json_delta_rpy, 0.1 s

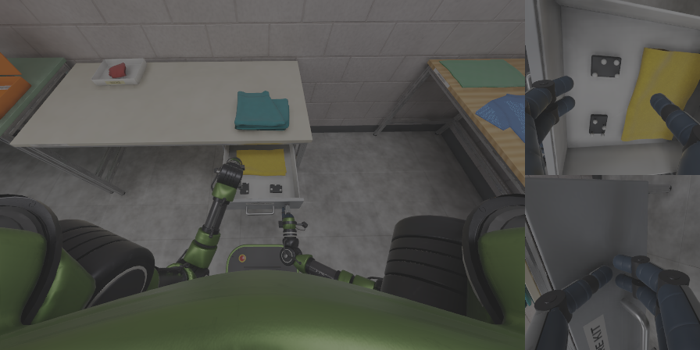R 363 -119 681, 82 0 -57, -57 0 -82, 1, tips 0 -8 144, 12 9 147, -12 10 147. L 479 116 802, 17 1 -99, 98 5 17, 80, tips 0 50 146, 12 -48 146, -12 -47 146. Base. Head 0 62. Camera 95 -1 1545, 47 0 -88, 0 -100 0

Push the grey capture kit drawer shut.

{"right": {"position": {"x": 5.9, "y": 0.5, "z": 0.0}, "grip": 0.03}}
